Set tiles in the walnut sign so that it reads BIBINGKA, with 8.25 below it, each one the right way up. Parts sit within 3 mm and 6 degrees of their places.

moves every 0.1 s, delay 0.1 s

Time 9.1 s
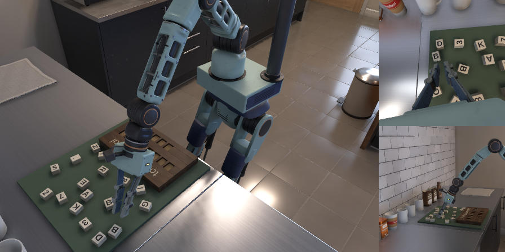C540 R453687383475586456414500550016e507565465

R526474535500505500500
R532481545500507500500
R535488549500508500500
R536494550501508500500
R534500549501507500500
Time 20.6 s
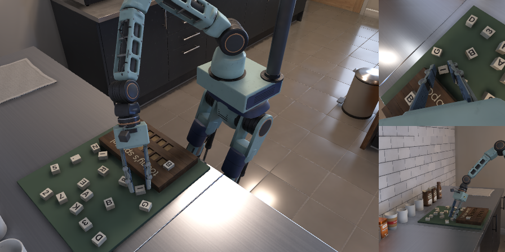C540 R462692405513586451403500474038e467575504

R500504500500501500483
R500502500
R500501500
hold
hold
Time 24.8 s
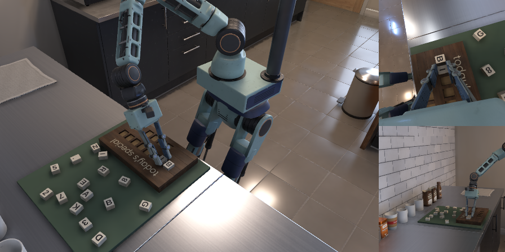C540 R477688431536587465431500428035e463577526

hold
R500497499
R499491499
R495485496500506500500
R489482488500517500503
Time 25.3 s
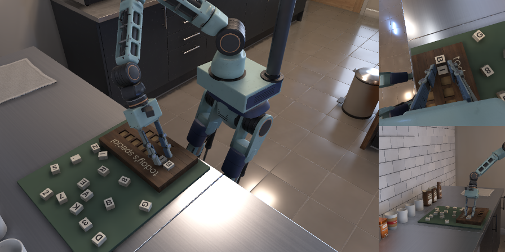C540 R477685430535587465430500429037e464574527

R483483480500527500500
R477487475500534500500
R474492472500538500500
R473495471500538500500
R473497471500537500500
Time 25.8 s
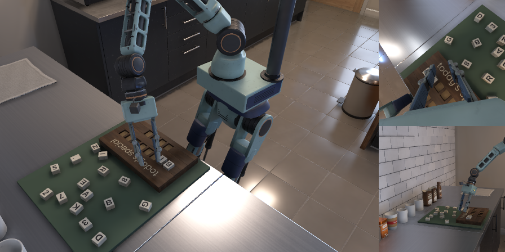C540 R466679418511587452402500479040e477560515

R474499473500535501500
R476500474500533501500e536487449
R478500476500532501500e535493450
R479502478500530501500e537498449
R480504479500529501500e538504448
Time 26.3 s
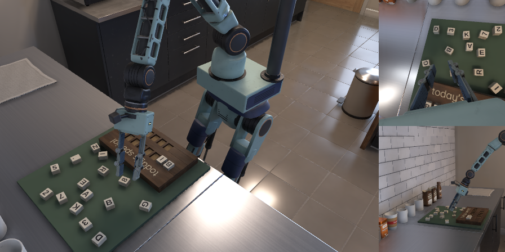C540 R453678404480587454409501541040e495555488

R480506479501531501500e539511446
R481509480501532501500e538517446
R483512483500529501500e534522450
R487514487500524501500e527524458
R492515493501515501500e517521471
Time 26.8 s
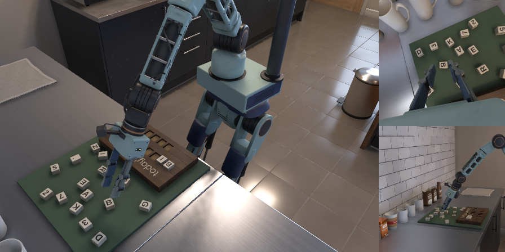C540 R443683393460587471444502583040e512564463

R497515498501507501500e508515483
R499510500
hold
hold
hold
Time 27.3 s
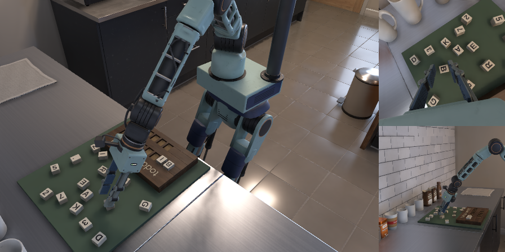C540 R442687391456587476453501588040e514568459

hold
R500506501501500501500
R499511502
R499512501
R499510501
R501507500
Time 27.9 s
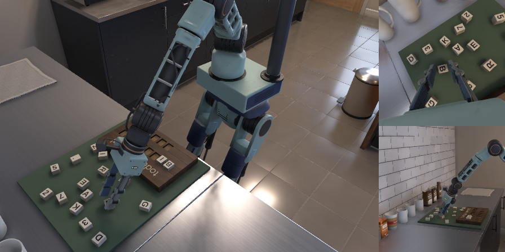C540 R441692392455586477453500588040e515571456

R501504499500500500481
R500502500
hold
R500500500
hold
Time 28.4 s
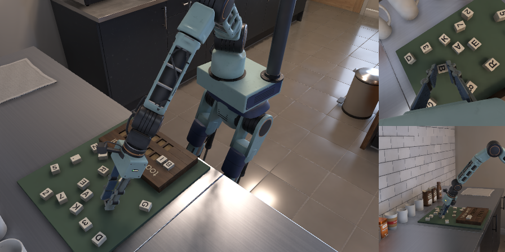C540 R441693392455586477453500588029e515572455

hold
R500499500
R501492501
R502483503500498500500
R506476510500489500500
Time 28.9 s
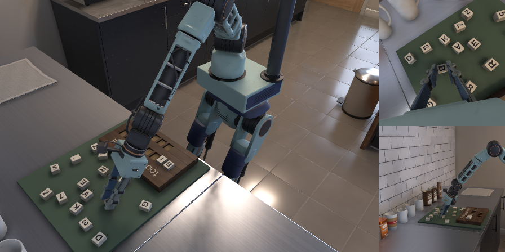C540 R442691392455586476453500588029e515569458

R511475518500479499500
R514479522500474499500
R514486522500473499500
R515491522500474499500e467484550
R515493523500474499500e467489550
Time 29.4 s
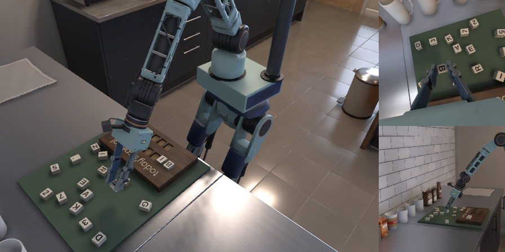C540 R448680402468586461421499562029e502555482

R515495522500474499500
R514496523500474499500
R515496524500472499500e466505554
R516497525500471500500e470509551
R518499526500469499500e470514551
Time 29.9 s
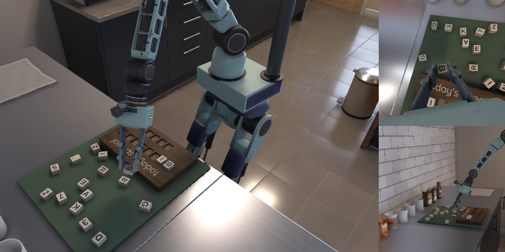C540 R456678415491587451401499517029e485555509

R519500530500465499500
R521501532500461499500
R520503531499461499500
R518505528500464499500
R513508522500470499500
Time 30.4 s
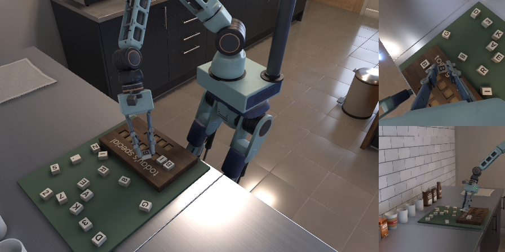C540 R467678432523587456413499451029e470568532

R510510514500477499500
R505511508500486500500
R503510504501494500500
hold
hold
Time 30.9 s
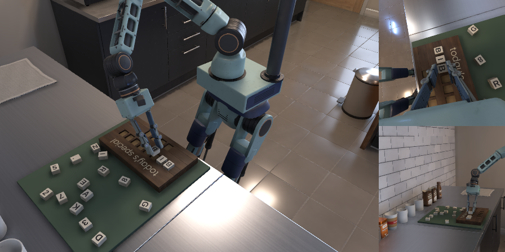C540 R471683438536587466431500428029e465575533

hold
hold
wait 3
R500504500499499500500
R500508500
R500508500
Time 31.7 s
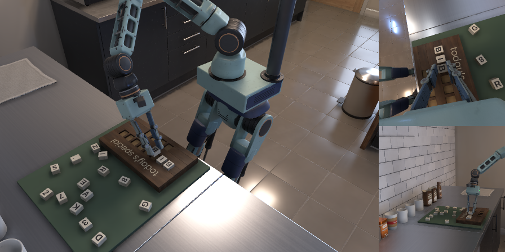C540 R471684438536587465431499427029e464576533

R500506500
R500505500
R500505500
R500505500
R500504500
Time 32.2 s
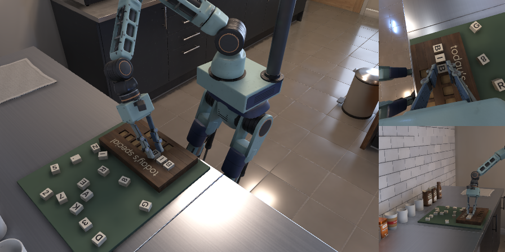C540 R471688437536587465431499427029e463578532

R500502500
hold
hold
R500501500500500500510
R500501500500500500508
hold
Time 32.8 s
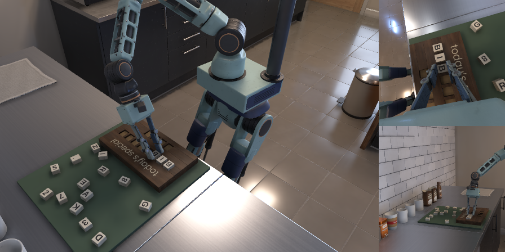C540 R470688437536587465431499427036e462578532

hold
R499496500
R498488500
R487481501500505501500
R471478503502513502497
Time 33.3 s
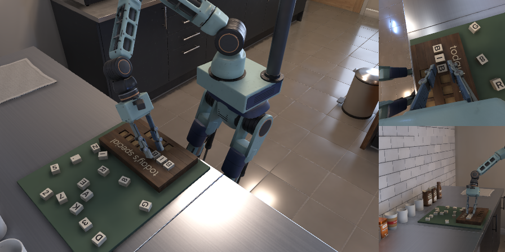C540 R468684438534587464429499429037e465575534

R456481503503518502497
R444488503504522502500
R439496503504524502500
R440503503504525502500
R446510503504523502500
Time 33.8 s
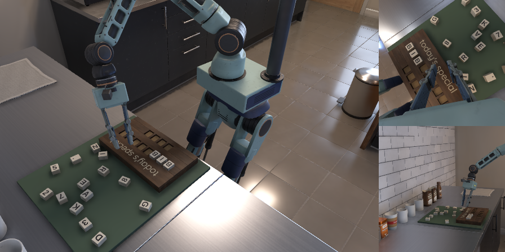C540 R439679439515591460407500464034e468570531

R459517502504519502500
R473519502503513502500
R487517501502507501500
R497512500
R500506500
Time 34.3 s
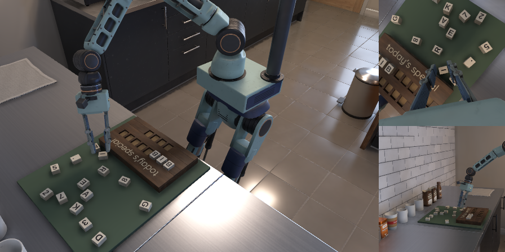C540 R426687440506592462401500484034e465574525

hold
hold
hold
hold
R501505500
R502509501
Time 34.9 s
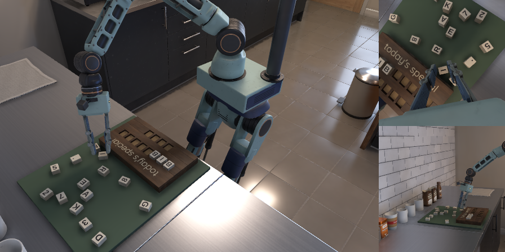C540 R426687440506592462401499484034e465574525

R501511501
R500509500
R500507500
R500505500500500500487
hold
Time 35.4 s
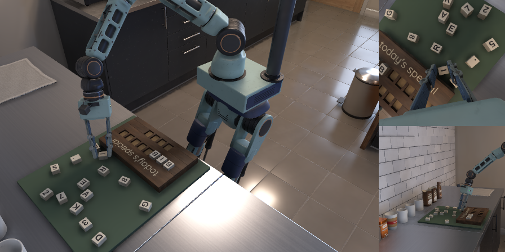C540 R426692440506592462401500484034e463576524

hold
hold
hold
hold
R500499500
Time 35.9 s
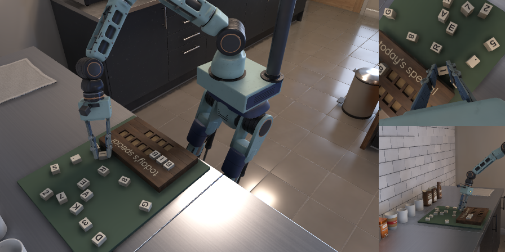C540 R426693440506592462401500484029e463576524

R500492500
R502484500500502500500
R507478501500511500500
R512477500501522500500
R516480500501531500500
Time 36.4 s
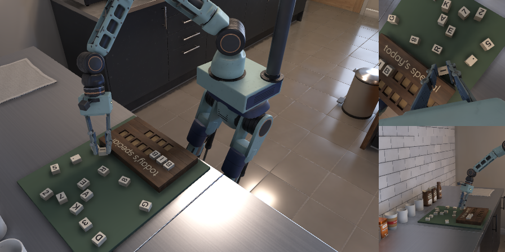C540 R428685441501592462400499496029e471566523

R519485500500536500500
R520489501500536499500
R519492502501535499500
R519494502501535500500e545479462
R519495501501534500500e542485466
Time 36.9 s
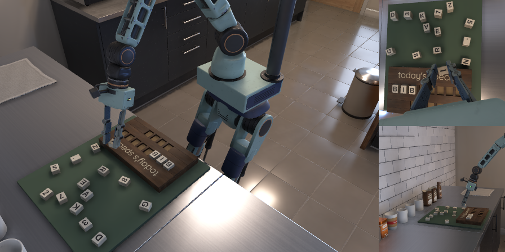C540 R438679441478593469419500558029e496549506

R518496501500534500500e538490469
R518497501500533500500e534494473
R519498502500534500500e531497473
R520499501500536500500e529500473
R522501501500539500500e526503473
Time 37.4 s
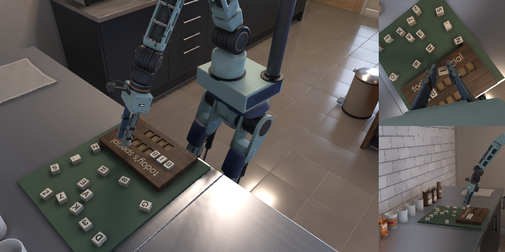C540 R449677442464593488469500595029e515545491

R522502501500540500500
R521502501500539500500
R520504501500538500500
R517506501500536500500
R514508501500531500500
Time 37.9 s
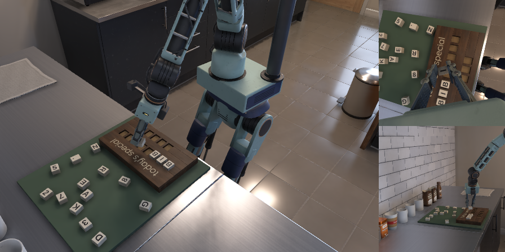C540 R460678443465592515541501591029e522550478

R511508500500524500500
R506509500500515500500
R503509500500508500500
R501507501
R500502500499500500500
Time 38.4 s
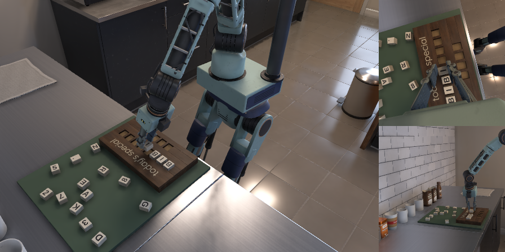C540 R464683443472592526569500573029e522554472

hold
hold
hold
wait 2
R500504501
R500507501500501499500
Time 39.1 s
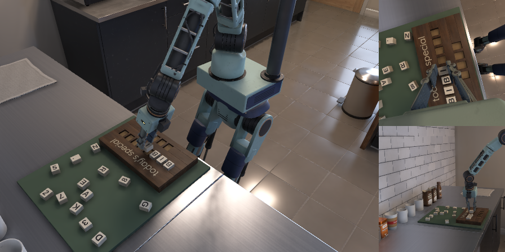C540 R464683443472593525568501573029e522554472

R500508501
R500506500
R501505500
R500505500
R500505500
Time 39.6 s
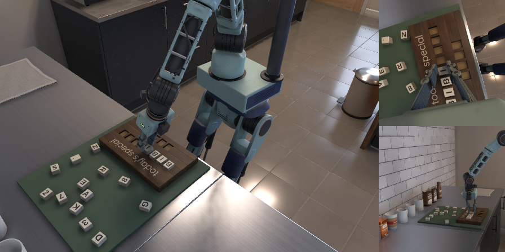C540 R464687444473593525569500572029e521556470

R500504500
hold
hold
R500501500500500500510
R500501500500500500508
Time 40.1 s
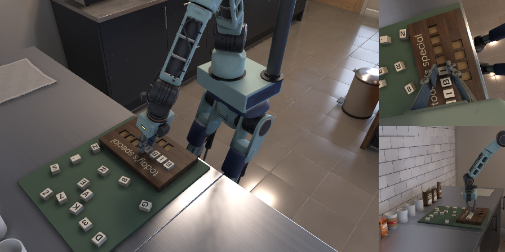C540 R464688444473593526569500572029e521556469

hold
hold
R499496499
R498488497500499500500
R492482490501492500496
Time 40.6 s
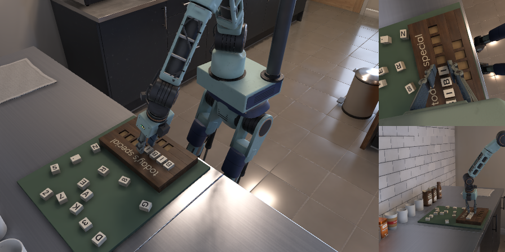C540 R464686443473593525569500573037e521555470

R483481480501481501500
R475484471501473503500
R470488464502468503500
R467493460502465503500
R465496458500464504500
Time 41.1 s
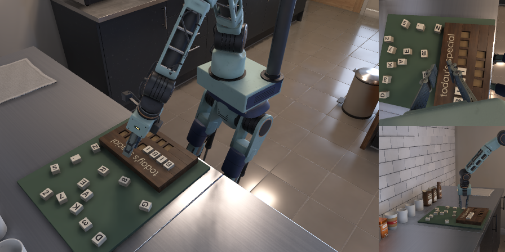C540 R450678426460591511524499597033e518556471

R466498459499465504500
R466499458499464504500
R465501458499463504500
R466504460498464503500
R467506461497463503500
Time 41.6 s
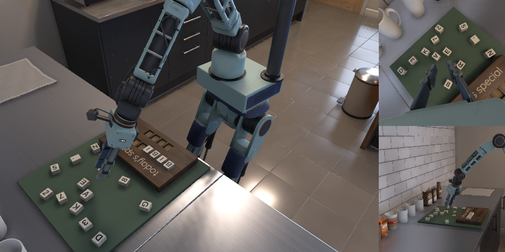C540 R432678403457588480457499590033e502561472

R469509464497463503500
R473512468497466503500
R479514476497472502500
R487515484497480501500
R493515492497490500500
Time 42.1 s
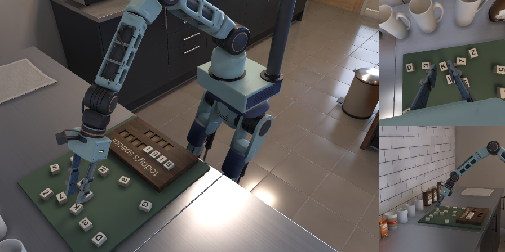C540 R419685389471585457416499554033e476576482

R498511497498497500500
R501506499
R501502501
hold
hold
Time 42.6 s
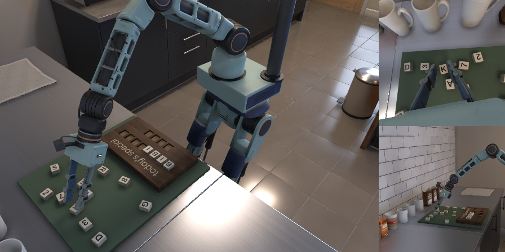C540 R418688388472585455415500552033e473578482

hold
R500505500
R499510501500499499500
R499512501
R499510501
R501507500
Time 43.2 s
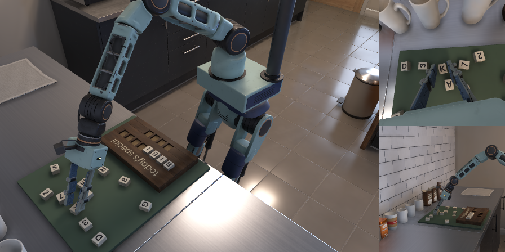C540 R418692388473585454414500551033e472581482

R501505500500500500482
hold
hold
hold
hold
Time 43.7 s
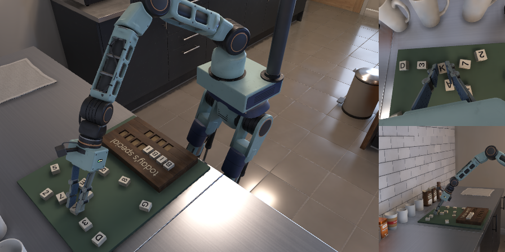C540 R418693388473585454414500551023e472581482

hold
R500499500
R500491501e500496505
R502482505e503488510
R507475519500502500500e509475517
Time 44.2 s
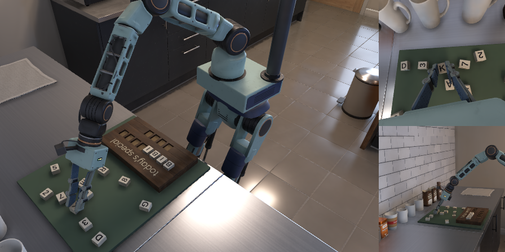C540 R418690389473585454414500551023e472579484

R514472534500503500500
R520476547500504500500
R523483556500505500500
R525490561500505499500
R526493563501505499500
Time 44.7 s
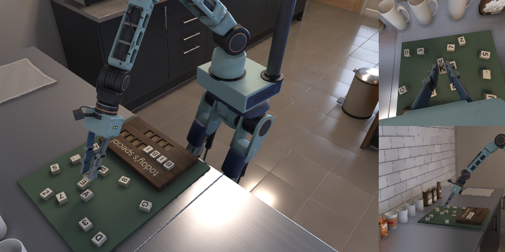C540 R429678415469584456419500558023e486557498

R525496562501505499500
R525500562501505499500
R525502561501505499500
R524505559501505499500
R521508551501505499500
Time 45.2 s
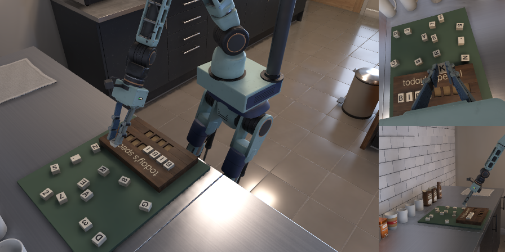C540 R442678449465584459424500565023e502545510

R516510539500504500500
R510512524501503500500
R504512511
R501508504
hold
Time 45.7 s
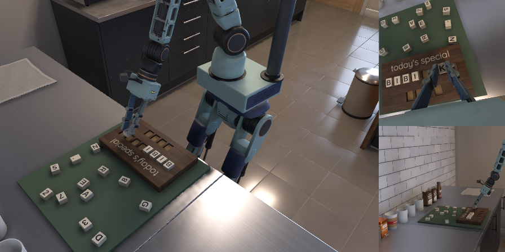C540 R447683461463585461427500569023e503544510

hold
hold
hold
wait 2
R500505500
R500509500
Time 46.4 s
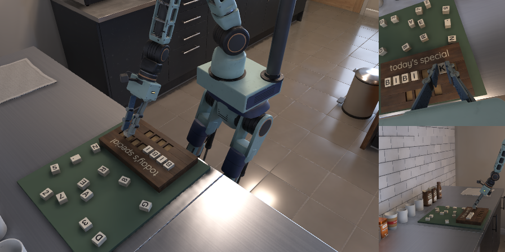C540 R447683461463585461427500569023e503545509

R500508500
R500506501
R501505500
R500505500
R500505500
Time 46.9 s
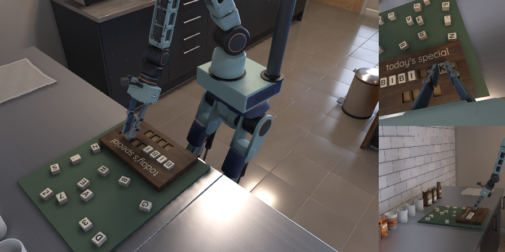C540 R447687461463585461427500569023e500547506

R500504500
hold
R500501500
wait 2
R500501500500500500510
R500501500500500500508
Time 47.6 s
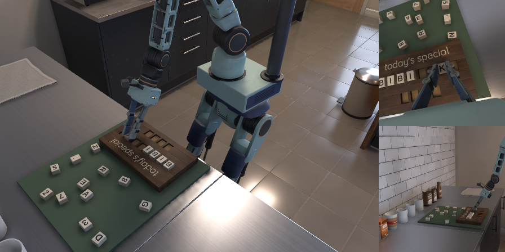C540 R447688461463585461427500569023e499547506

hold
hold
R499496499
R498488499
R488480496500502499508
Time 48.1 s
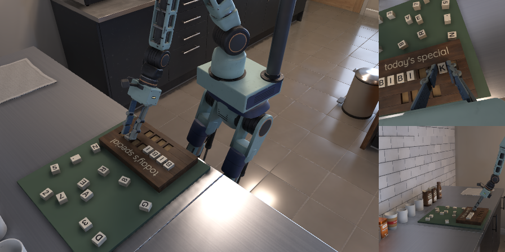C540 R447687461463585461427500569031e501546507

R472475491501505499500
R456481485502507498500
R446492482503509497500
R448506483502509498500
R461517486501507499500
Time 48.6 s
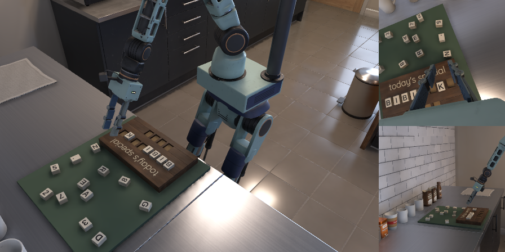C540 R427679454463587469436500577039e493550509

R475521492501505499500
R489519497501503500500
R497513499
hold
hold
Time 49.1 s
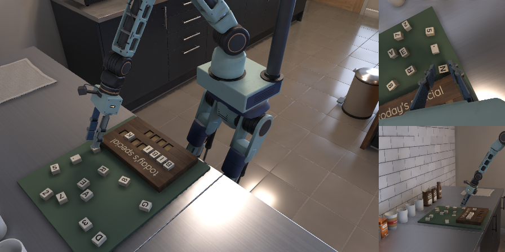C540 R417688451462588473441500581039e486556501

hold
hold
hold
R500505501
R501509501
